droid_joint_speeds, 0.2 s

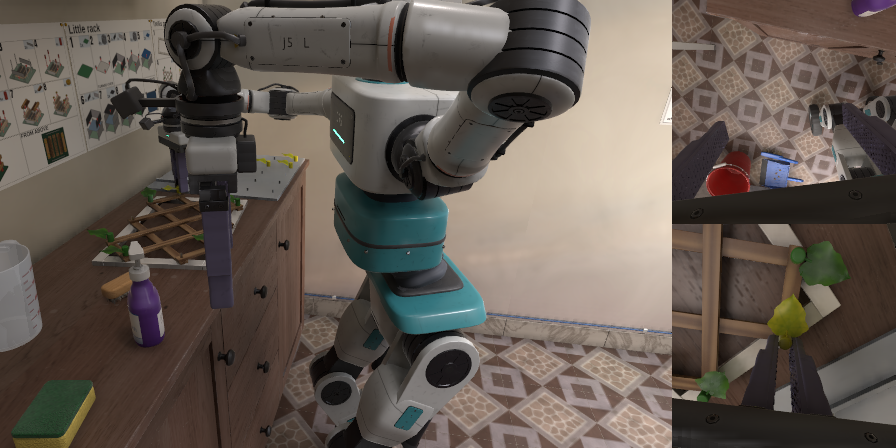R joints 68 61 -60 77 -102 97 -20, 501 -460 46, 0 0 -100, 53 -85 0, 13. L joints -11 124 26 112 125 -88 33, 364 346 238, 0 0 -100, 0 -100 0, 128. Torso joints 339. Base. Camera 339 860 529, -20 -89 -42, -98 20 4

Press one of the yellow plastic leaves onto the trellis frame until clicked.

[-0.08, -0.02, -0.02, -0.04, -0.02, -0.10, -0.02, 1.00, -0.02, 0.02, 0.01, -0.01, 0.01, 0.01, 0.00, 0.00, 0.000, 0.000, 0.000, 0.00]
